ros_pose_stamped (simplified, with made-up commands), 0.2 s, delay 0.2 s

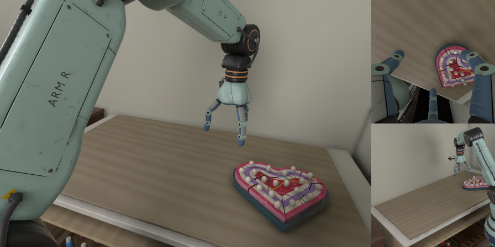R -43 -551 182, 0 -1 -100, -94 -35 0, 124, tips 0 -71 147, 60 34 148, -60 35 148. Base. Camera -280 -14 452, 55 -73 -40, -79 -61 2
pose: {position: {x: -0.0434, y: -0.5505, z: 0.1823}, orientation: {x: 0.822, y: -0.570, z: 0.002, w: 0.002}}
gripper: {position: 0.1236}
thumb: {thumb_x: 0.0000, thumb_y: -0.0714, thumb_z: 0.1473}
index: {index_x: 0.0597, index_y: 0.0344, index_z: 0.1478}
middle: {middle_x: -0.0597, middle_y: 0.0346, middle_z: 0.1476}
base: {forward: 0.0000, left: 0.0000, turn_left: 0.000}

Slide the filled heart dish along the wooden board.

pose: {position: {x: -0.1111, y: -0.5492, z: 0.2422}, orientation: {x: 0.821, y: -0.570, z: 0.001, w: 0.000}}
gripper: {position: 0.1421}
thumb: {thumb_x: 0.0000, thumb_y: -0.0834, thumb_z: 0.1460}
index: {index_x: 0.0708, index_y: 0.0408, index_z: 0.1465}
middle: {middle_x: -0.0711, middle_y: 0.0411, middle_z: 0.1463}
